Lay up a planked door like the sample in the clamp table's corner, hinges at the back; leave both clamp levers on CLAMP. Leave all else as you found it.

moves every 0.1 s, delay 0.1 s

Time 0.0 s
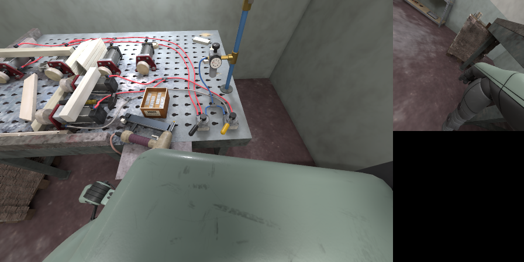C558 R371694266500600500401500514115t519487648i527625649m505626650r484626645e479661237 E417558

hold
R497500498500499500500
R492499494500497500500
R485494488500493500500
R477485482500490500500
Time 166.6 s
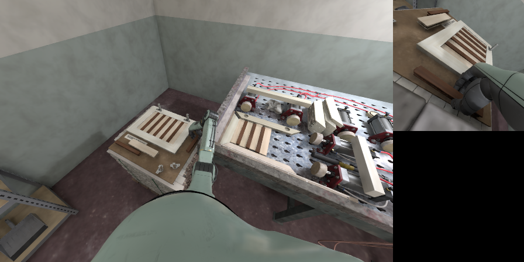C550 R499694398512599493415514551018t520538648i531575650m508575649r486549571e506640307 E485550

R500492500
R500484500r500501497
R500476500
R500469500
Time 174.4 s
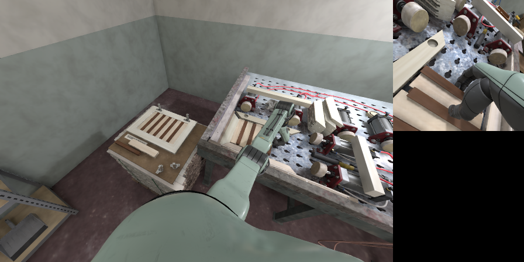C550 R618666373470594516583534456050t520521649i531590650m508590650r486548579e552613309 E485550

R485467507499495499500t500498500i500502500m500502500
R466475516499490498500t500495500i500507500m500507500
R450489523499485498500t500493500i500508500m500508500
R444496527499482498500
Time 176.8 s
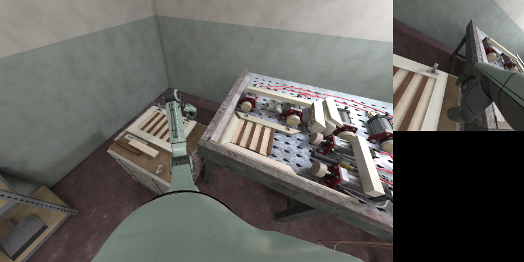C550 R475656405492599491570512570065t520514649i531598650m508598650r486548579e479636311 E485550

R441507486502490499500
R442507482502490499500
R444507477502491499500
R447508471502493499500
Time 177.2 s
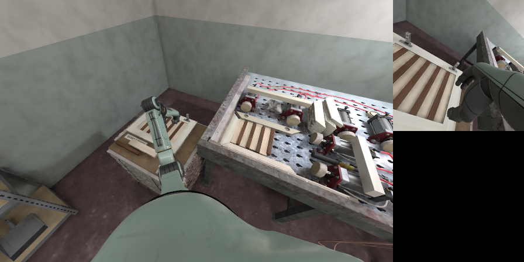C550 R449659397496600494559507580065t520514649i531598650m508598650r486548579e468639303 E485550

R450508466502494499500
R452507464502494499500
R452507464502494499500
R455507467502495499500
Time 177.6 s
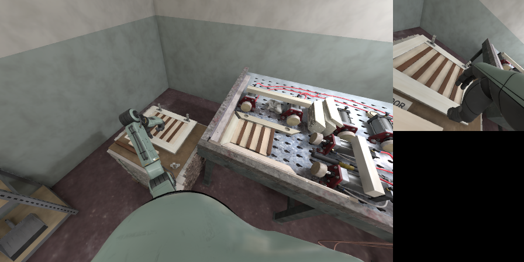C550 R427663382499600498551503586065t520514649i531598650m508598650r486548579e460644292 E485550

R460506471502496499500
R472505478501497500500
R483503487500498500500
R492501495
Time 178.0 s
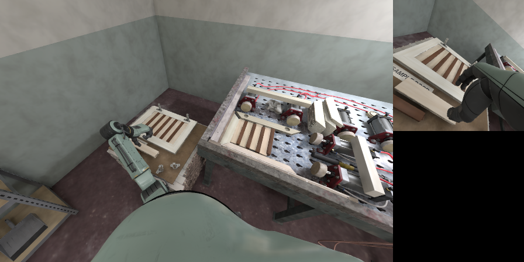C550 R414665372500600500547500588065t520514649i531598650m508598650r486548579e455646286 E485550

R498500499
hold
hold
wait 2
R500505500e500506500
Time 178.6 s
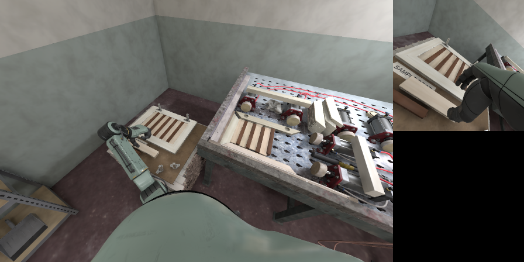C550 R413665372500600500547500588065t520514649i531598650m508598650r486548579e455646286 E485550

R500513500e500514500
R500519500e500520499
R500520500e500521500
R500516500e500518500
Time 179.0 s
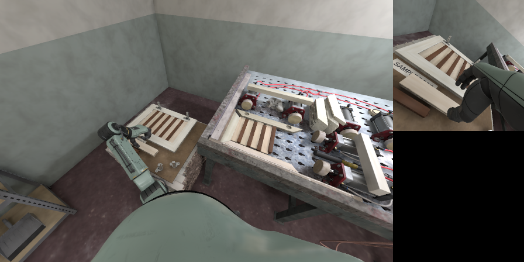C550 R413665371500600500547500588065t520514649i531598650m508598650r486548579e455646285 E485550

R500508500e500510500
hold
hold
hold
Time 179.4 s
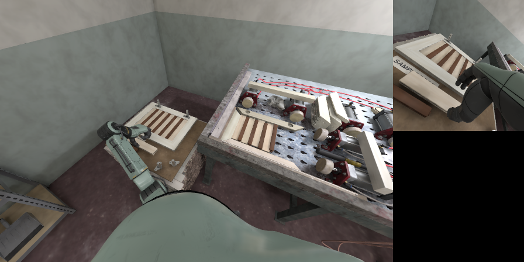C550 R413664372500600500547500588065t520514649i531598650m508598650r486548579e455645286 E485550

hold
R500506500
R501512500
R501520500
R500526501
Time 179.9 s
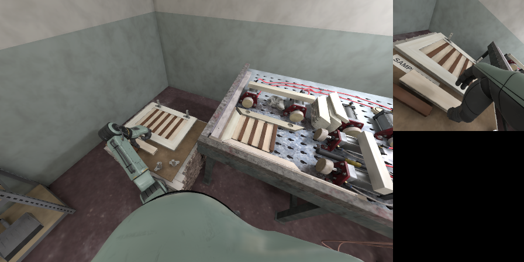C550 R414667372500600500547500588065t520514649i531598650m508598650r486548579e455646285 E485550

R500526500
R500522500t500504500i500498500m500498500
R500516500t500507500i500495500m500495500
R501512500
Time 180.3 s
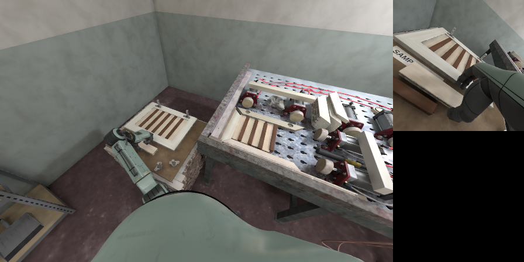C550 R413679372500600499547500588062t520516649i531597650m508597650r486548579e458648282 E485550

R501507500t500504500i500495500m500495500
Ri500499500m500499500
Rt500506499i500497499m500497499r500501498
Rt500501500i500497500m500497500r500501500
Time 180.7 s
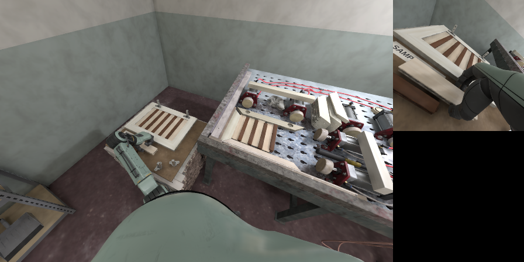C550 R414681372500600500547500588051t520521649i531592650m508592650r486548579e458649282 E485550

Rt500503500i500496500m500495500r500500501
Rt500498500i500496500
Rt500499500i500501500m499500500
Rt500505500i500499500m500499500r500500499
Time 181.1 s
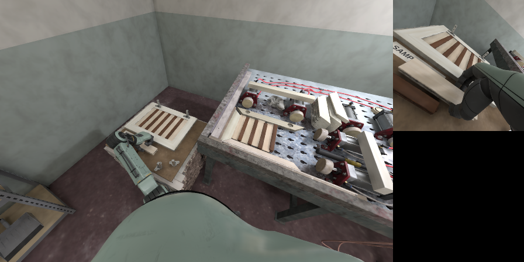C550 R414681372500600500547500588047t520522648i531588650m508588650r486548580e458649282 E485550

Rt500512499i500496500m500497499r500500496
Rt501513498i499494499m500494498
Rr500500496
Rt501512498i499493499m500492498r500500497
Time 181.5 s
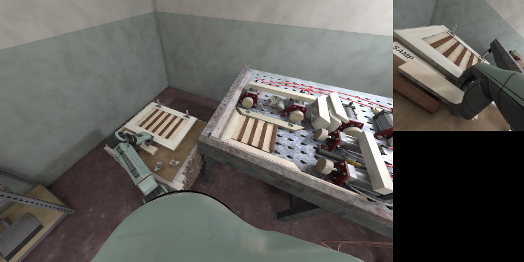C550 R414681372500600500547500588045t520525649i530588650m508588649r486548576e458649282 E485550

Rr500500497
Rr500501497
R500499500r500501497
R500493500
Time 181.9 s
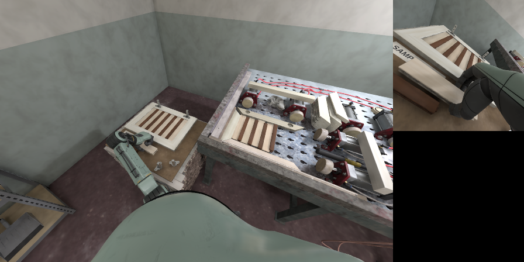C550 R414681372500600500547500588044t520524649i530588650m508588649r486549572e458649282 E485550

R501485501r500501497
R508478506500501500500
R518475512500502500500
R531476521500503500500m499494499r500502498
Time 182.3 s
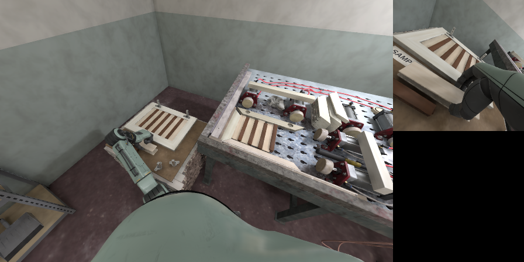C550 R416674374500600500548500588044t520524649i530588650m508588649r486550569e458647285 E485550

R541479530500504500500
R545480533500505500500
R547481533500505500500
R547480533501505500500
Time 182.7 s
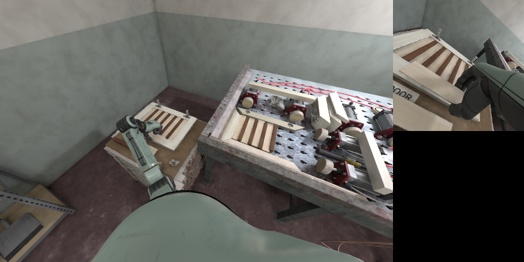C550 R434665386500600499554501584044t520524649i530588650m508588650r486552567e464644294 E485550

R547480533501505499500
R548480531500505499500
R550481527500506500500
R552481522501507500500
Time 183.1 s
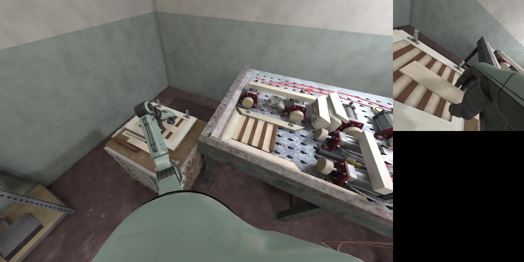C550 R453657399500600499559500581044t520524649i530588650m508588650r486552567e468640302 E485550

R554480517501508500500
R555480514501509500500
R555480514501509499500
R556482513500508499500
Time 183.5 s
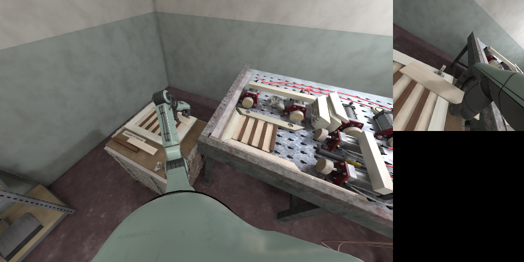C550 R480647408499600500570500572044t520524649i530588650m508588650r486552567e480635312 E485550

R557483511500509500500
R558488504500510500500
R559493497500511499500
R559497493500512499500
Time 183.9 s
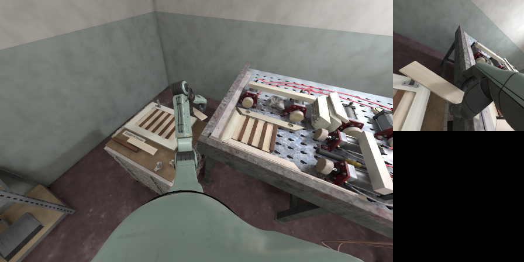C550 R506641411499600500579501561044t520524649i530588650m508588650r486552567e491631317 E485550

R559498491501513500500
R560499489501513500500
R560500489500512499500
R559500489500512499500
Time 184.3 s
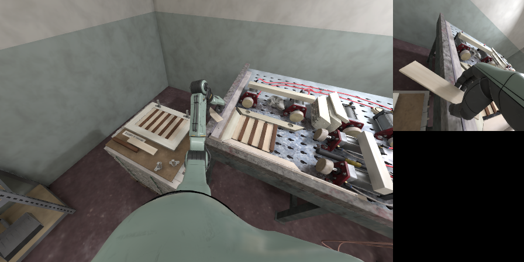C550 R533641406499600500590501545044t520524649i530588650m508588650r486552567e503631317 E485550

R558499490500512499500
R559499490500512499500
R560500489500513500500t500513498i500493499
R559501487500513500500
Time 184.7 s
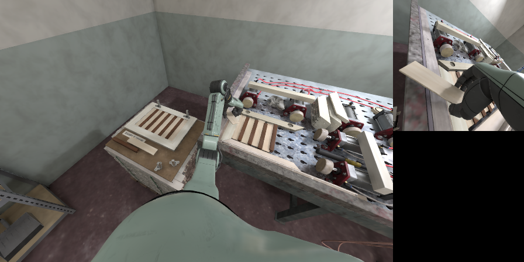C550 R559641401500600500596500527044t520524649i530588650m508588650r486552567e515627318 E485550

R557501484500513499500
R554503477500514499500
R552504470501515499500
R549506466501516499500
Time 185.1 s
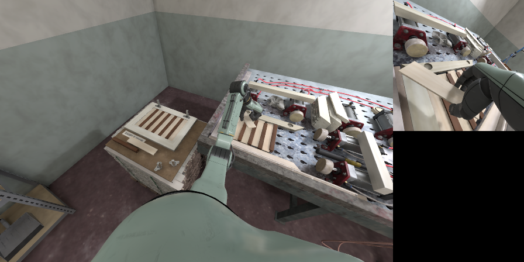C550 R585642392499600500600501506044t519524649i531587650m508588650r486552567e527625315 E485550

R548507464500516500500
R548507464500516500500
R548507465500515499500
R548507464499515499500
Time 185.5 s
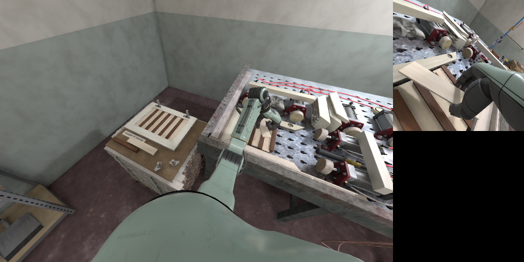C550 R606646376499600501598501481044t519524649i531587650m508588650r486552567e537625310 E485550

R546507464499516499500
R541509465500515499500
R534510469500513500500
R522510478500509500500
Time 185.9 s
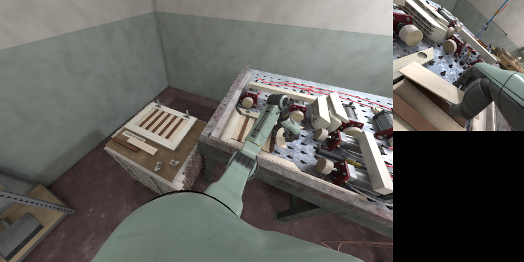C550 R624649362500600500592500462044t519524649i531587650m508588650r486552567e544623307 E485550

R511509488500505499500
R503506495
hold
hold
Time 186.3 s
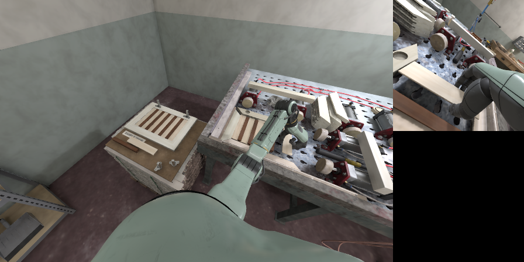C550 R630653355500600500588500453044t519524649i531587650m508588650r486552567e548623304 E485550

hold
hold
R500506500
R499512500
R499515500
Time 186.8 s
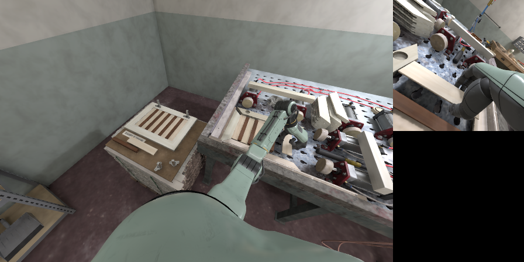C550 R630655356500600500588500453044t519524649i531587650m508588650r486552567e547624304 E485550

R500516501
R500514500
R499509499t501510498i499495499m500496499
R500504499501500501500t500503500i500498500m500498500
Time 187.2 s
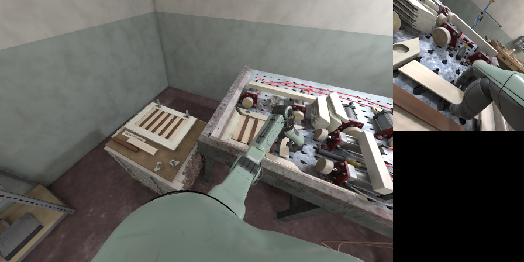C550 R630661356500600500588500453044t519524649i531587650m508588650r486552567e546625303 E485550

R501500500501500502500t500499500i500501500m500500499
R500499500501500503500m500501500
R499499502502500504500i500501500
R502497507505500509500t500499500i500501500m500501500
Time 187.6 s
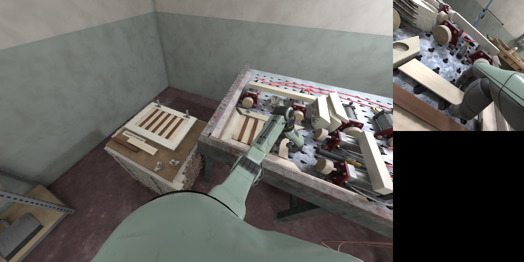C550 R630662356497600502588504453048t519522649i531589650m508589650r486552567e548624303 E485550

R507495513508500514500t500497500i500503500m500503500
R511494515509500516500t500494500i500507500m500507500r500498503
R510494515508500516500t500492500i500510500m500509500r500497507
R502495514505500511500t500492500i500511500m500508500r500497508
